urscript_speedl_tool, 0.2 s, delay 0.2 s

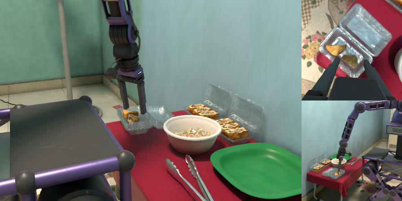R -54 352 924, 10 98 14, 80 0 -60, 60. Camera 434, 0 33 94, 100 1 0

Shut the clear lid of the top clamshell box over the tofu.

speedl(in_tool([0.090, 0.123, 0.037, -0.16, -0.01, 0.80]), a=5)
rq_move(132)
